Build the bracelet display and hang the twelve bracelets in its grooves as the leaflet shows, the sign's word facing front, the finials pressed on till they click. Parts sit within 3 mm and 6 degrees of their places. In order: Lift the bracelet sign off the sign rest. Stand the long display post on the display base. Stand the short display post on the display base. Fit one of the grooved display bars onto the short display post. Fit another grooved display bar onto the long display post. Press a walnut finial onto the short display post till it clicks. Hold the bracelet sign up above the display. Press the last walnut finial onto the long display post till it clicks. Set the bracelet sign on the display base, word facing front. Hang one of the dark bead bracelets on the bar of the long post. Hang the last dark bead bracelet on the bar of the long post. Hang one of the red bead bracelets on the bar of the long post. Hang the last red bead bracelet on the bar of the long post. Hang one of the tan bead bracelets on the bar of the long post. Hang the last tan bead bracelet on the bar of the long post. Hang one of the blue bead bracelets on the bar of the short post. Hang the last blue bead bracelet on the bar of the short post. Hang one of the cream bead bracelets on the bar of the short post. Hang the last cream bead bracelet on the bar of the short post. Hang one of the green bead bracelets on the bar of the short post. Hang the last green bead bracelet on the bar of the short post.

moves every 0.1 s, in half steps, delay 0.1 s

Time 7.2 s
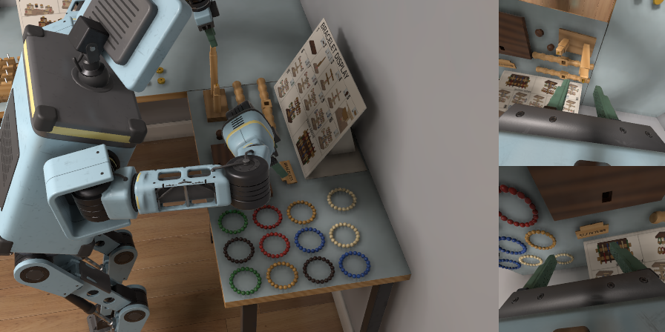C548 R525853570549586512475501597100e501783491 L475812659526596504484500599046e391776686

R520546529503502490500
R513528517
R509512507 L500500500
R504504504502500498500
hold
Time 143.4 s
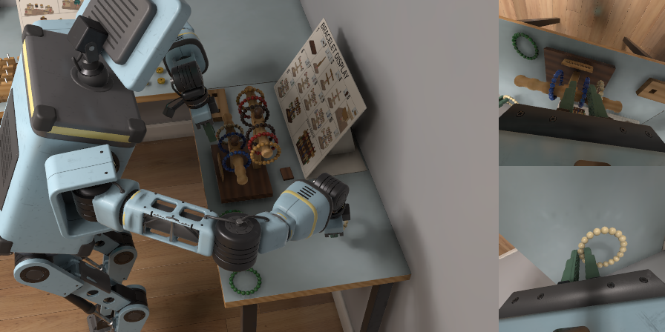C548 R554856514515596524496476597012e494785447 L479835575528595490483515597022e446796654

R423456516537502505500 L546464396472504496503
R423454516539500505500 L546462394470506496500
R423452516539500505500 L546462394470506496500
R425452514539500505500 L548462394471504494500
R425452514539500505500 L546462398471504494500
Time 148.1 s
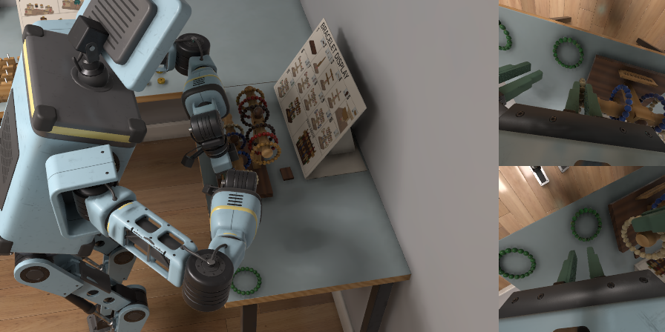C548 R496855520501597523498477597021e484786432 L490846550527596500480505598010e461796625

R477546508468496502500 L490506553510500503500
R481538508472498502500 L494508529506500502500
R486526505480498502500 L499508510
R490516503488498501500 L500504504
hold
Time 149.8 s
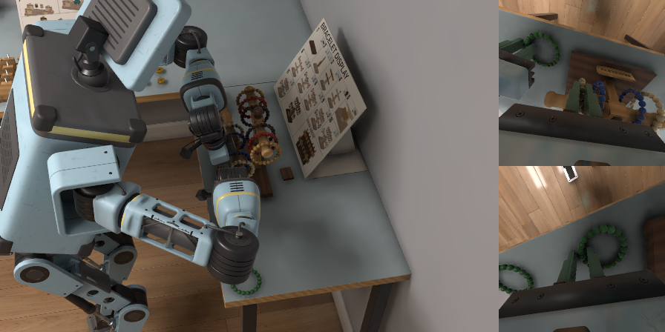C548 R491873522500600500496500600021e493793448 L489849558526596505480500598010e459797630

hold
hold
hold
R500496500 L498498500
R500478500 L492484499
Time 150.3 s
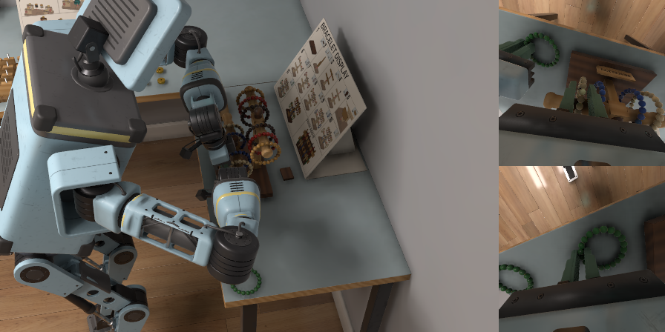C548 R491872522500600500496500600012e493793448 L489849558526596505480500598022e459797630

R500454502e500472494 L484464497
R501426508510502501500e492460479 L473440494500502500500
R499406514520504502500e483458461 L465420489496502500500
R501410518530506504500 L469410484488504499500
R502420522536506503500 L478408480478506498500
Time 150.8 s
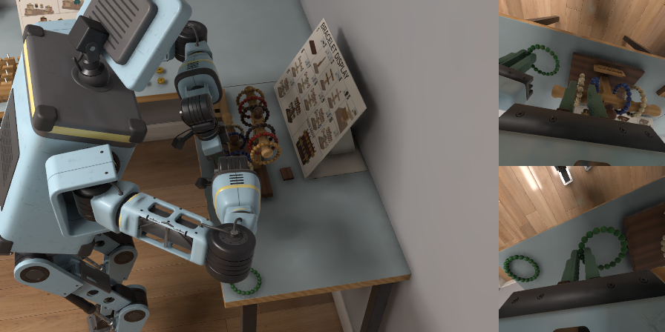C548 R491855524499599511498489599012e490784441 L483834556526596502481503598022e460789630

R502430524538506503500 L490418479470508498500
R504434524539506505500 L500428478468510498503
R504436524539506505500 L504438478466510497500
R504434522538506503500 L506442477466510497500
R504434522538506503500e467494464 L506444477466510497500
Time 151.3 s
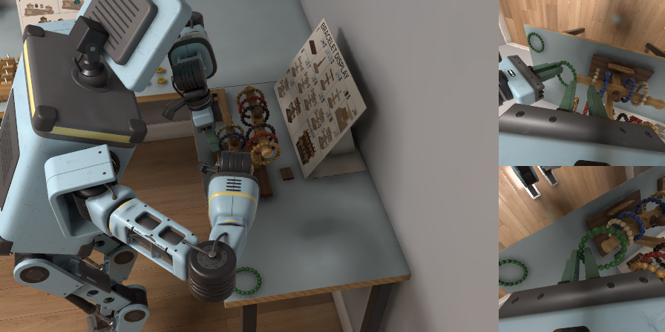C548 R492836530497590544505456590012e481783428 L481814550528592473490531595022e457788637

R504432522539506505500 L508444479468510496504
R504432524539508505500 L507450481470508498500
R504436522538508503500 L505460486476506498500
R503438518534506501500 L503470490484504497500
R503446516530504504500 L502482494490504499500
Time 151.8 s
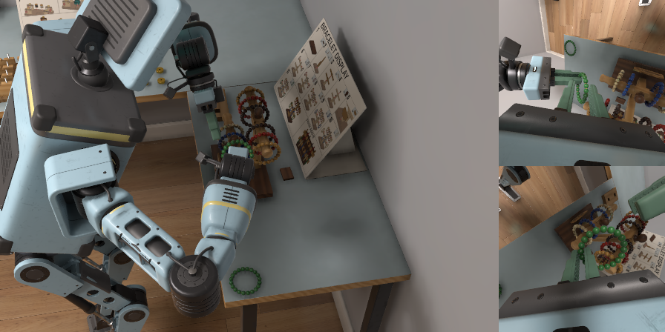C548 R493818536498569573512428568012e474783421 L483800545528581448498554584026e455791641

R503462512522502502500 L502492498494502500500
R503476508514502501500
hold
hold
R498500500
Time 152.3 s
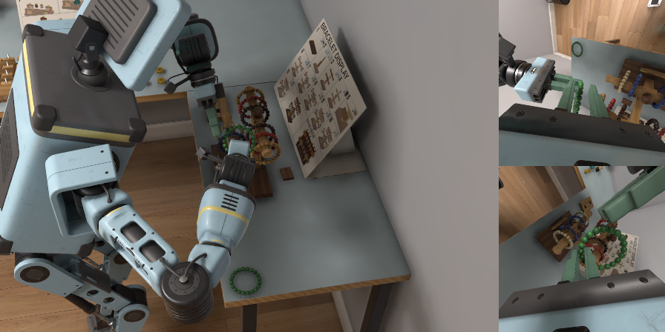C548 R493811538499558582514419557012e472784419 L483799545527579445499557582026e455791641

hold
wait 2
L513508493
L525516488
L527520488
L521514492
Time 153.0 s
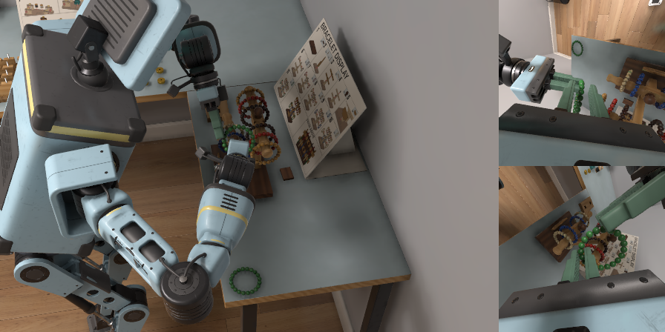C548 R493811538499558582514419557012e472784419 L486801543527579445499557582026e456793639

L514508497
hold
hold
L500500500500500500474
hold
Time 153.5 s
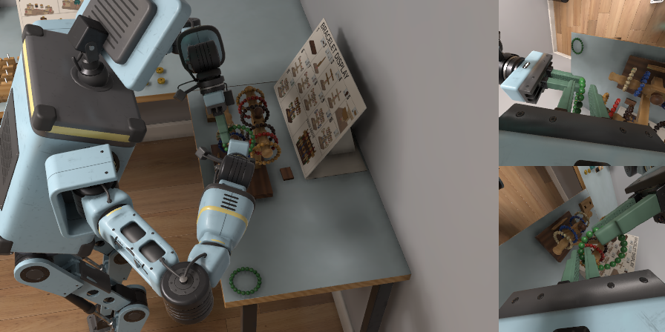C548 R493811538499558582514419557012e472784419 L489803542527579445499557582026e456793639

hold
hold
R500500500500500500510
R500500500500500500509
hold
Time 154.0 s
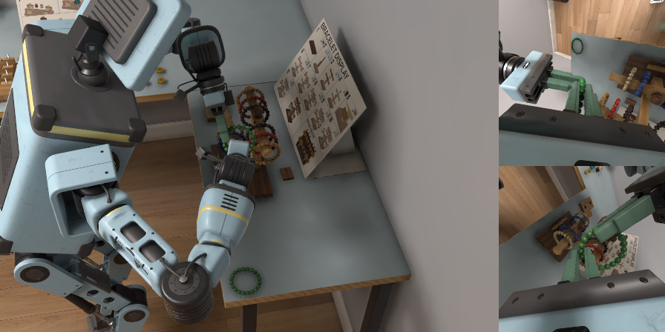C548 R493811538499558582514419557020e472784419 L489803542527579445499557582010e456793639

hold
R500498498
R501488482
R501482464498500500500 L498500502502500500500
R503502436488498499500 L492502521506498502500
R506530417476496498500 L486506547510498505500
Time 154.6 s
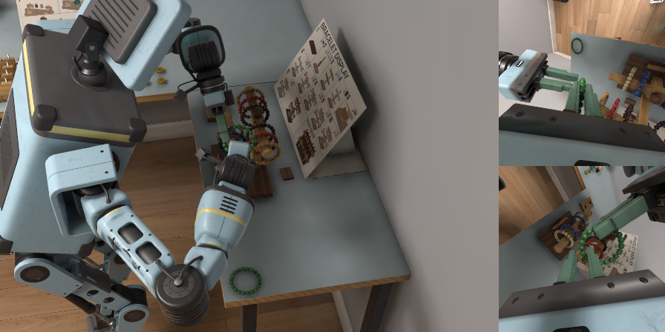C548 R493809533499559581514420559021e466783415 L488803543527580446499556583010e455793640

R507558415468494498500 L480510580519496509500
R510576421464492497500 L472514602525496512500
R510584423462492497500 L469514615527496514500
R508584423462494497500 L469514617527496514500
R510582423462494497500 L469514617527496514500
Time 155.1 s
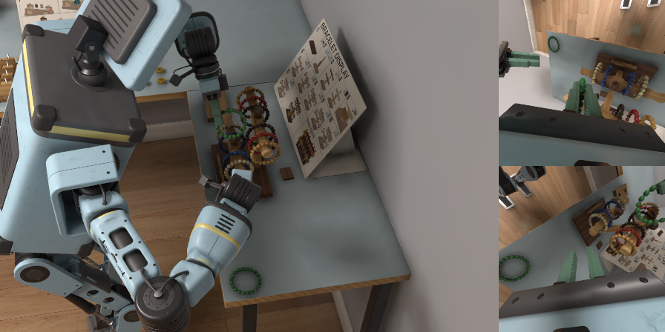C548 R496826511496581559508441581021e460785410 L482806567521591463491539591010e446789655

R510582423462494497500 L467514617529496514500
R510582423462494497500 L467514617529496514500e448478556
R510580423462494497500 L469516617529494514500e440466559
R510578421461494495500e502502502 L473524614527494510500e434456553
R508576423461494495500 L480538606525496506500e435478547
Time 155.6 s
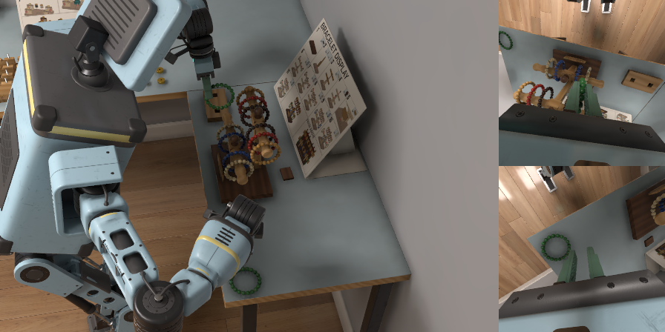C548 R498848490497596528501472596021e459787410 L473810598511599488483514598010e431782670

R509568431466494497500 L491564587522496498500e447512536
R507560441470494498500 L505590566517496493500e458538527
R507542457478496498500 L517602539511498485500e467548519
R504524476488498499500 L523604518507500481500e477550510
R501510488 L526596494505500482500
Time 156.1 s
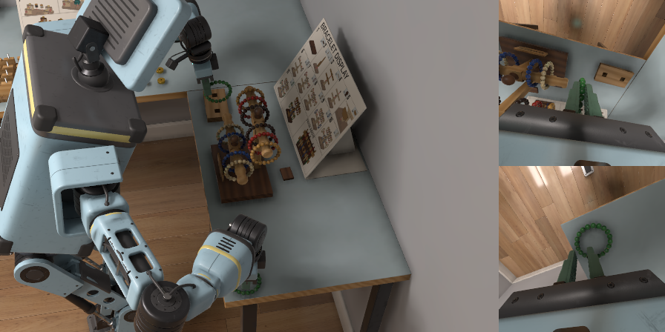C548 R500863475499600502496498600021e460789411 L473831617516599504481499598010e420791677

R500504496498500500500 L528582470503500484500
L526552442501500488500
L521520428
L512508443
L506510469
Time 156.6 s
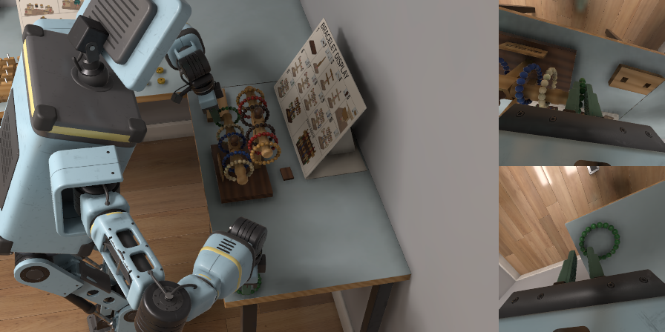C548 R500864474499600500496500600021e460789411 L480846605526596506481499598010e430799669

L501508490498500500500
hold
L500500498
hold
hold
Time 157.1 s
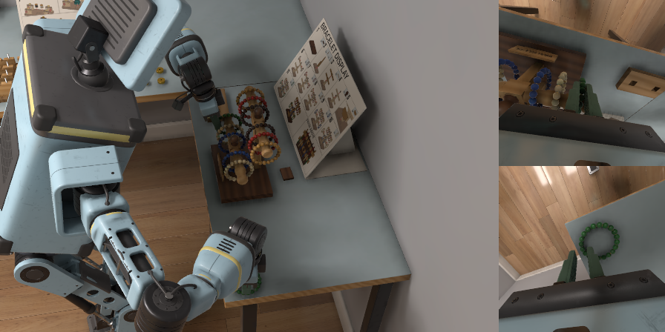C548 R500864474499600500496500600021e460789411 L480847603526596505480500598010e431800668

hold
R500518500 L500504500500498500500
R500534500 L500508500
R500538500 L500508500500498500500
R500530500 L500502500
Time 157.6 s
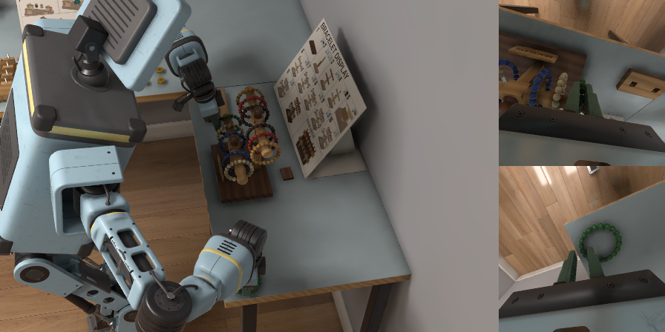C548 R500869474499600501496499600021e462790412 L480849603526596506479500598010e431800668

R500518498
R500508500500500498500
hold
hold
hold
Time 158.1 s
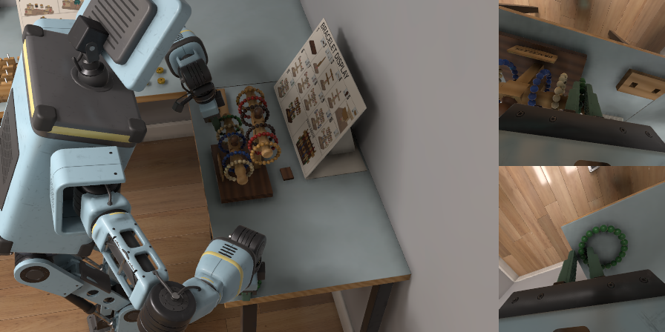C548 R500872474499600500496500600021e462791412 L480849603526596506479500598010e431800668

R500498500500500500486 L500500500500500500512
hold
hold
hold
R500490500 L492494499
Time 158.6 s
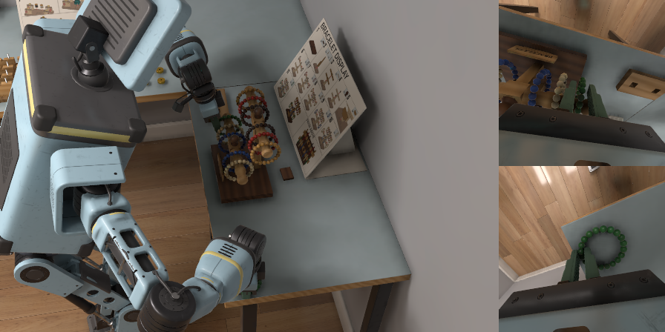C548 R500872474499600500496500600012e462791412 L480849603526596506479500598022e431800668

R500472500 L478482496
R503452516510502501500 L468466478496502500500
R505442540522504502500 L468452452490504499500
R508442558532506504500 L486450427486504499500
R511450565536506503500 L513460411480506500500
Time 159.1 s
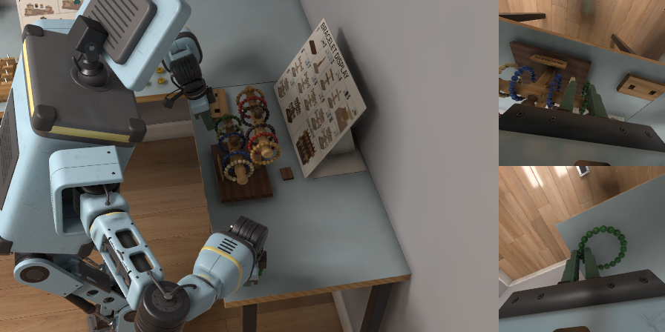C548 R501860481498599514499486599012e460788411 L474839593527596499481506598022e435798666

R513456565536506503500 L534468399476508498500
R513456565536506503500 L540470399476508498500
R513456565538506503500 L540470399474508498503e546500446
R511456565538506503500 L540468397474508496500
R511454565536506503500 L540468397474508496500
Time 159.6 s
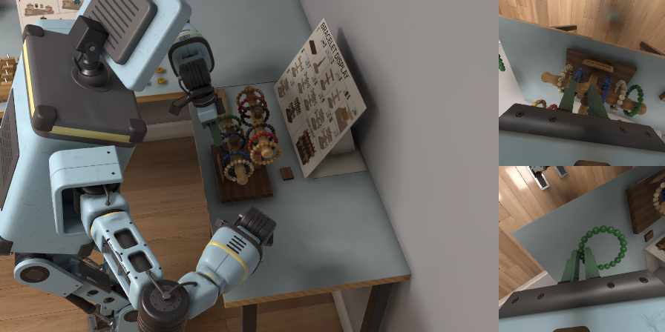C548 R504848499497588547505453588012e461788411 L484831566528593475489529595025e448798651

R513454563536506503500 L540468399474508496500
R513454563538506503500 L540468399474508496500
R513452561538506503500e511496507 L540468399476508496500
R510454557534506503500 L539470405476506496500
R510460551530506504500 L534474417478506498500
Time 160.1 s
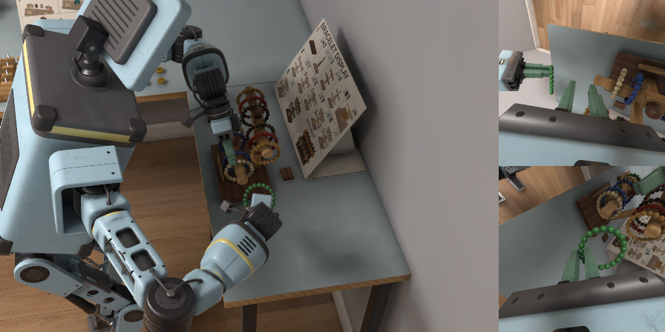C548 R508835515498568573512427568012e464788413 L495822539527584453496550587025e457800634

R507470540524504502500 L525480436484504497500
R506480526516504501500 L517486459490502497500
R503490514508502501500 L510492479494502498500
R500496506504500500500 L503498492
R500498502
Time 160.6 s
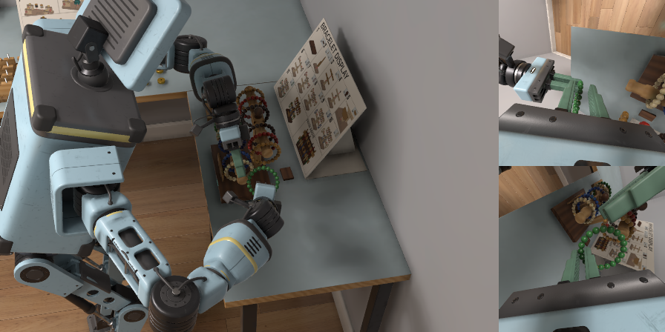C548 R509831522499558582514419557012e465789414 L499819528527579445499557582025e459801627

L500500500
hold
hold
L514508497
L525516490
L525520488
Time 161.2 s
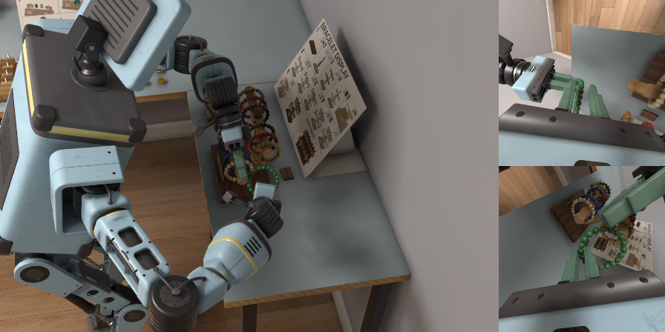C548 R509831522499557582514419557012e465789414 L502821527527579445499557582025e460801625

L519514490500500498500
L512508497
hold
hold
L500500500500500500475
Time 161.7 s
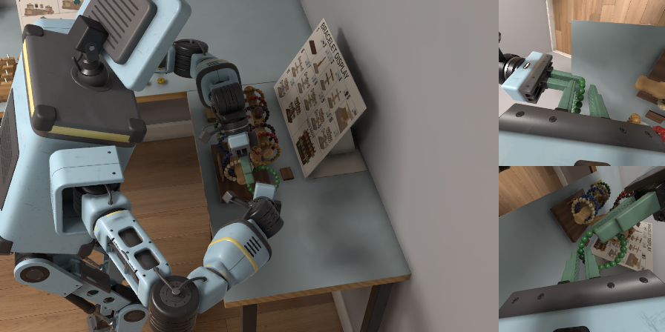C548 R509831522499557582514419557012e465789414 L504823526527579445500557582025e460802624

hold
hold
hold
R500500500500500500510
R500500500500500500509
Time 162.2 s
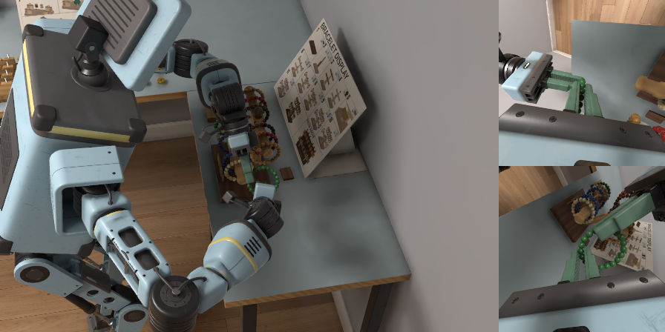C548 R509831522499557582514419557018e465789414 L504823526527579445499557582010e460802624

hold
hold
R500498498
R501486482
R501476462 L500502500
R506484443 L496508502504498502500
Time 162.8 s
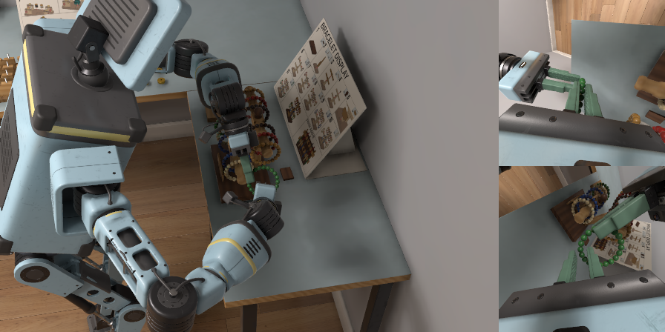C548 R509828518499557582514419557021e462788412 L504823526527579445500557582010e460802624

R511500439 L490520505512496501500
R513514455 L483536509520492502500
R510520477 L479548514528488504500
R504516494 L475554516532488504500
L475554518532488504500
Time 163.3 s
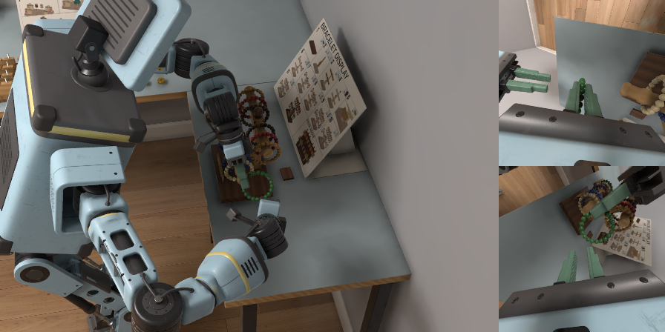C548 R512830508499557582514419557021e458788409 L500833529529589464491540591010e461800621

L475552520532488504500
R500500500 L474550524532488504500
L475542538532490504500
L476532556530492504500
L481520566526496504500
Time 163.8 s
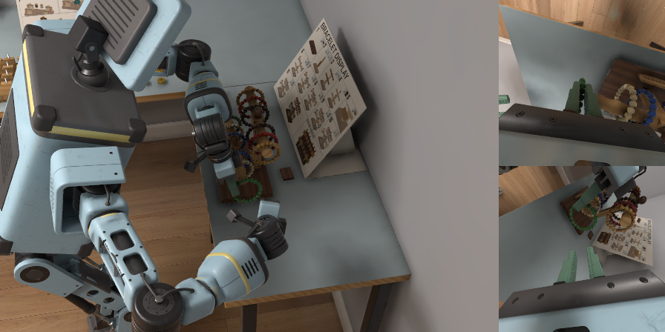C548 R512831508499557582514419557021e458788409 L493845538528596494481511598010e462797617

L485510565520498504500
L490508547514500503500
L494510525
L499506508502500502500
L500502502
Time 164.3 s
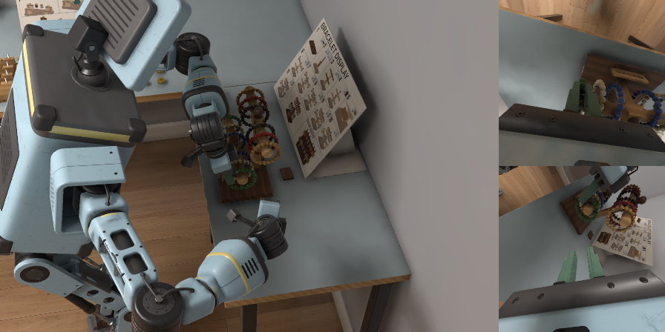C548 R512831508499557582514419557021e458788409 L491847549526596505480500598010e461796621

hold
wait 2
L500504500
L500508500500500500512
hold
hold
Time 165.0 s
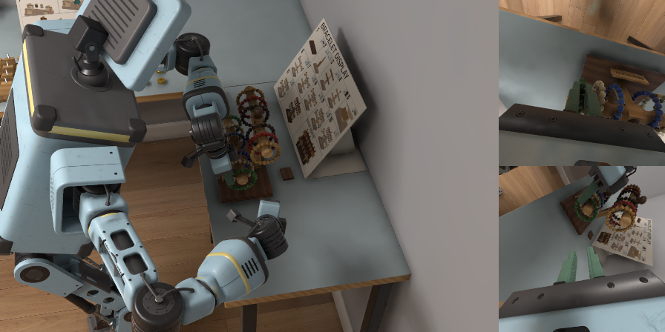C548 R512831508499557582514419557021e458788409 L491848549526597505480500598021e461797621

hold
L496498498
L484488497e500502498
L470472498
L459450513
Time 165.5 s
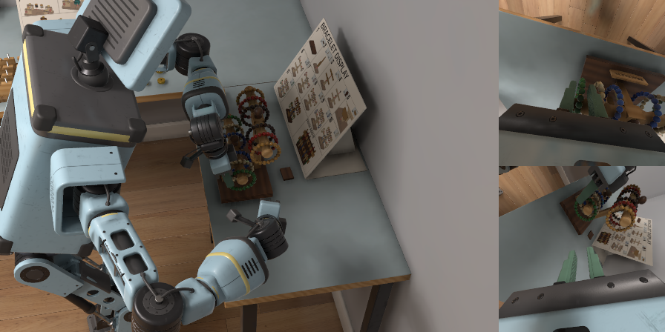C548 R512831508499557582514419557021e458788409 L488846548526597505480500598022e461796621

L460434533e497450534
L479428560e488432557
L500432578
L511434587
L513436589
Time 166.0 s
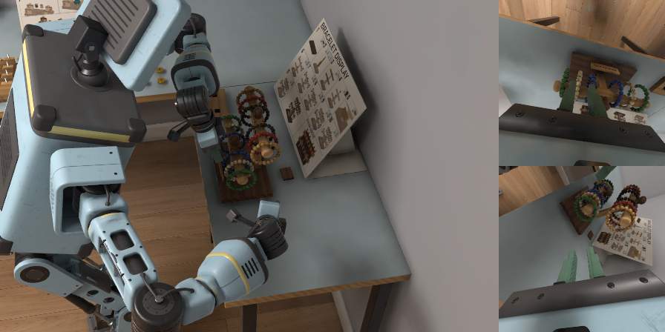C548 R511831508499557582514419557021e458788409 L483829562526596505480501598022e457783637

L513434587502500500500
L513434587
L511434587e449446568
L511436585e447446562
L510442577e454462548
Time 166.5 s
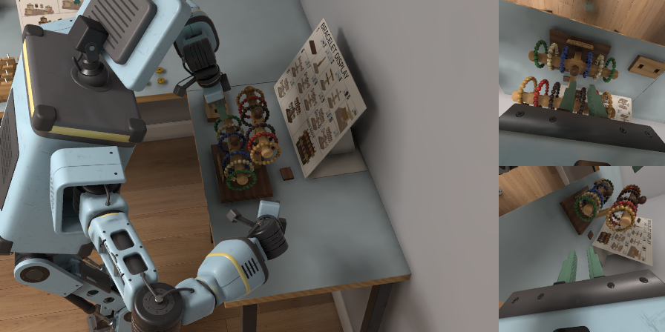C548 R512831508499557582514419557021e458788409 L486811586526596505480500598022e445772655

L509452565
L508466548
L504480528
L503490512
L502496504
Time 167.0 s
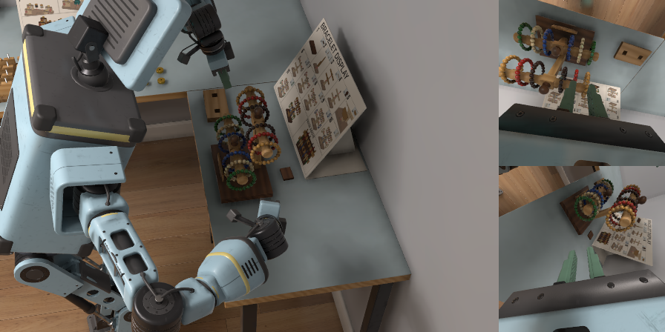C548 R512831508499557582514419557021e458788409 L487801599526596505480500598022e438769662

hold
hold
hold
L492516497500502500500
L483536491
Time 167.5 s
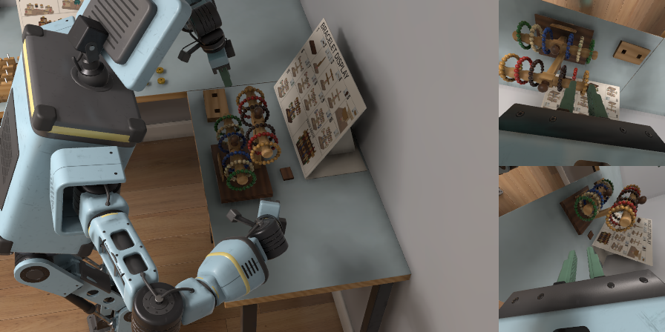C548 R512831508499557582514419557021e458788409 L487802599526596505481500598022e438770662

L473562486
L463582483
L459592483
L458592481
L458592481
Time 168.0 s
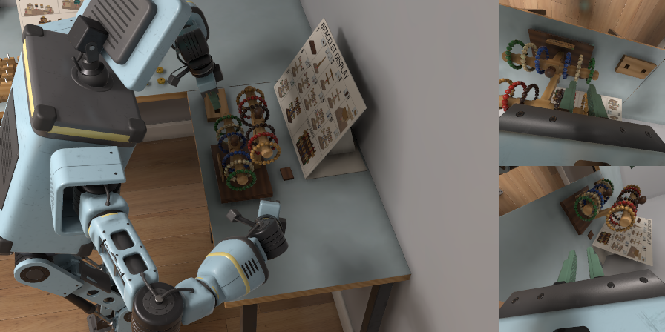C548 R511831508499557582514419557021e458788409 L478824595526596505481500598022e438781664

L463590483e502544500
L483580489
L506564496
L516542499
L516524503
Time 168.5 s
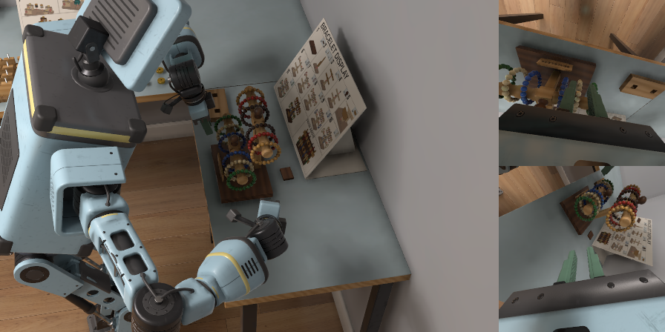C548 R512831508499557582514419557021e458788409 L475843592526596505481500598022e439791663

L510508501498500500500
L504502500
hold
hold
hold
L512510503500502500500
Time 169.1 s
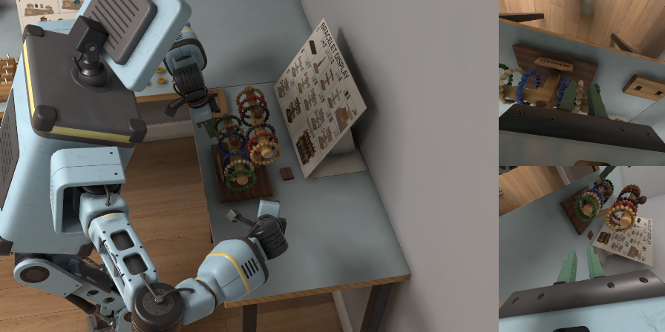C548 R512831508499557582514419557021e458788409 L476844592526596505481500598022e439791663

L525520506
L527522508502502500500
L525518506
L514510503
hold
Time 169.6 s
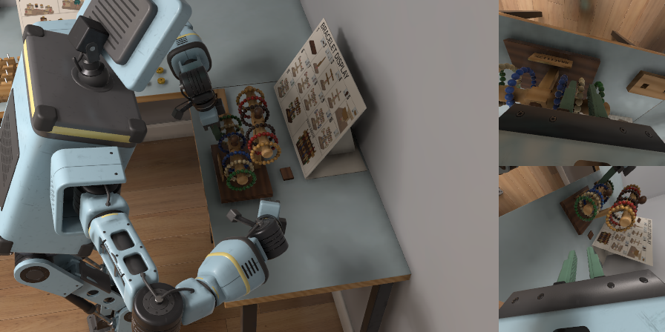C548 R512831508499557582514419557021e458788409 L482848594526596505483499598022e439794662

hold
L500500500500500500478
hold
hold
hold
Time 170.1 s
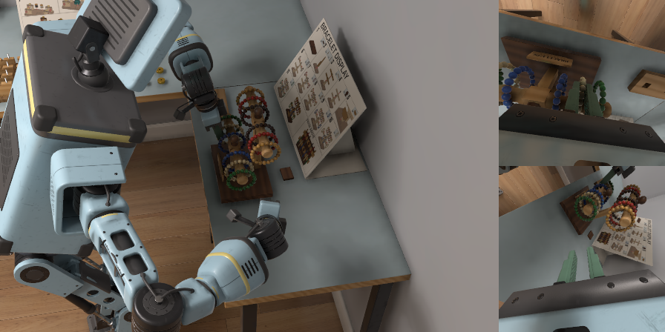C548 R512831508499557582514419557021e458788409 L482849594526596505483499598011e439794662

hold
L498496502
L498492504
L500492502
hold
hold
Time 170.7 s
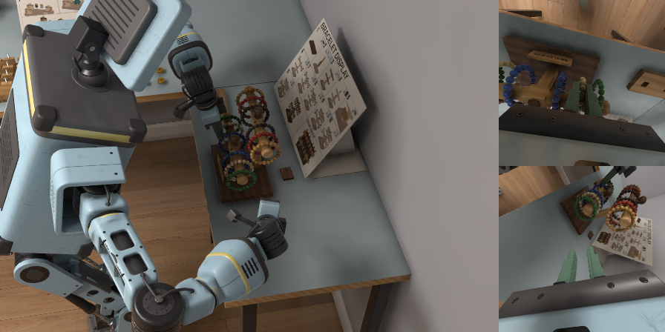C548 R512831508499557582514419557021e458788409 L482847594526596505483500598011e439793663

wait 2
L502504500500496500500
L502508498500494500512
L502506498
L502502500500498498500
hold
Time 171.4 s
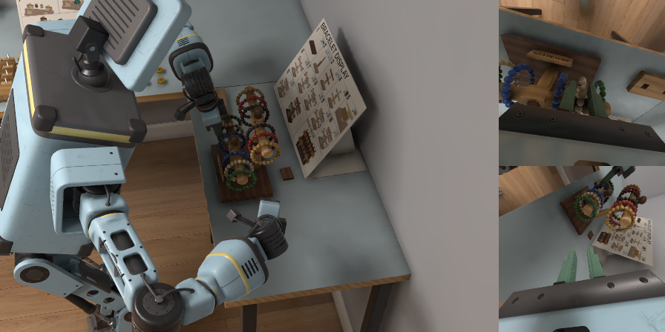C548 R512831508499557582514419557021e458788409 L482848594526596506480500598023e440794662

L498500500
L490492497
L477482494
L463470485
L458466475500502502500
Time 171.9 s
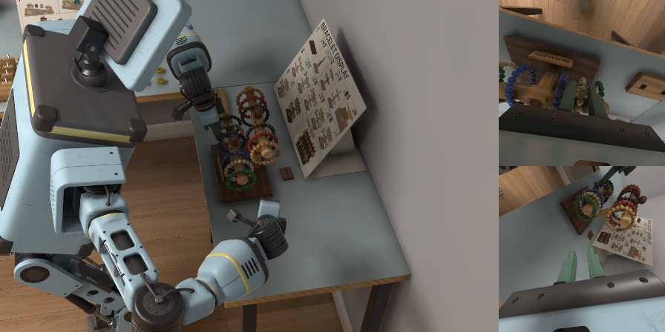C548 R512831508499557582514419557021e458788409 L479846593527596506479500598023e440792662

L477480464
L501500458498502500500
L511508465498502500500
L508506479
L503502492
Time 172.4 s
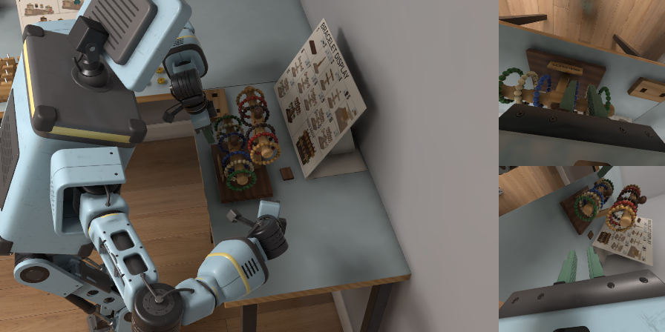C548 R512831508499557582514419557021e458788409 L476843584526596505481500598023e445792656

hold
hold
hold
hold
L508508501
L518516503
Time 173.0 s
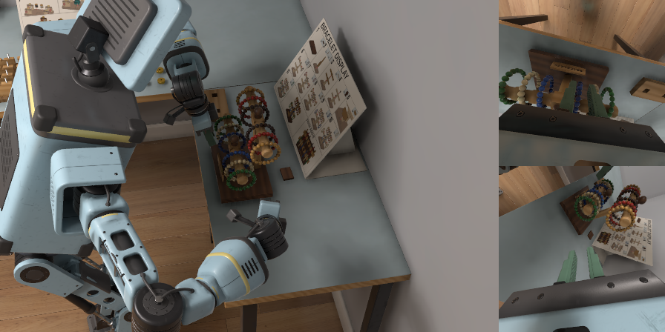C548 R511830508499557582514419557021e458788409 L477844583526596504481501598023e445792656

L524520502
L526520502
L522518502
L516512503
L508506503
